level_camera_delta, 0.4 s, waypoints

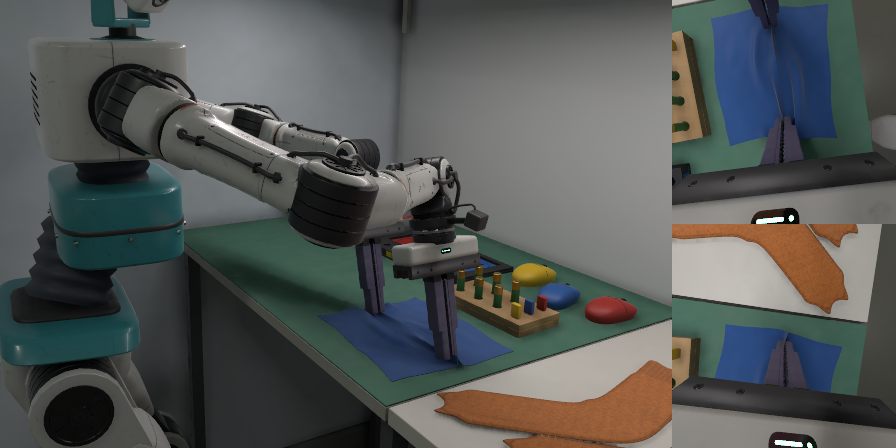R 176 459 934, 13 97 -22, -86 0 -51, 3. L 78 458 1098, 14 96 -23, -86 0 -51, 3. Base. Camera 474, 1 27 96, 100 -2 0

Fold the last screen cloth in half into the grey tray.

R500486499500500500502 L499487502501500502503 B500500500
